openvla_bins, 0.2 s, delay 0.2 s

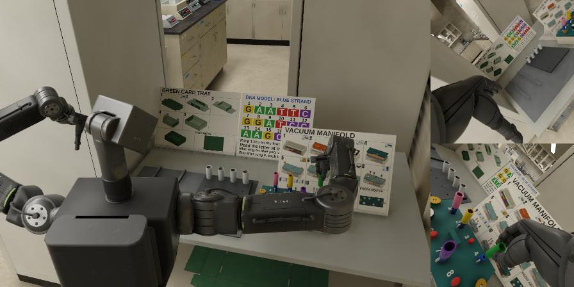R 374 114 1343, 4 86 51, -2 -51 86, 11, tips 13 27 105, 20 52 105, 5 49 105, -8 34 53, -16 31 49. L -419 -11 1261, 4 86 50, -46 46 -76, 81, tips 13 10 103, 18 -89 104, 3 -90 105, -11 -90 102, -24 -88 86. Base. Camera 1780, -4 -86 -50

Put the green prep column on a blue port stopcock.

130 132 132 134 128 128 0 128 128 128 128 128 128 128 128 128 128 128 128 128 128 128 128 128 128 128 128 128 255 128 128 128 128 128 128 128 128 128 128 128 128 128 128 128 128 128 128
